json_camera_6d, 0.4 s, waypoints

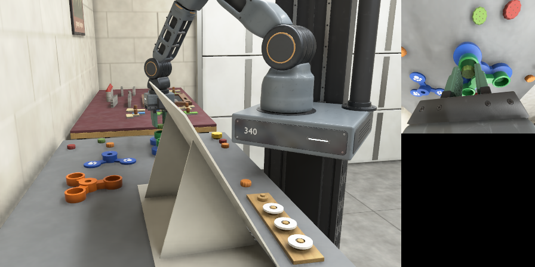R -141 -39 1274, 1 97 26, 93 -10 36, 27. Base. Camera 360, -1 -97 -25
{"arm": {"position": [-0.141, -0.039, 1.274], "rotation": [-0.379, -0.237, 0.894, 0.925, -0.104, 0.365], "gripper": 0.027}, "base": [0.000, 0.000, 0.000]}

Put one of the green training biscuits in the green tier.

{"arm": {"position": [-0.140, -0.033, 1.276], "rotation": [-0.380, -0.234, 0.895, 0.925, -0.107, 0.364], "gripper": 0.025}, "base": [0.000, 0.000, 0.000]}
